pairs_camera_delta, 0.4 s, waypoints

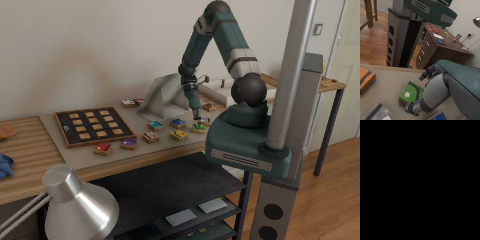R 86 -1 1587, 19 86 48, 0 49 -87, 45, tips 15 6 125, 15 88 125, 6 44 74. Base. Camera 708, 8 -91 -41

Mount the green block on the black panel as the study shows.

position x=-2 y=+22 z=+7 rotation rx=+0.1 ry=+2.6 rz=-0.9 grip=-1 thumb thumb_x=+0 thumb_y=-1 thumb_z=+0 index index_x=+0 index_y=+1 index_z=+0 middle middle_x=+0 middle_y=+0 middle_z=-1 | base forward=+0 left=+0 turn_left=+0.0
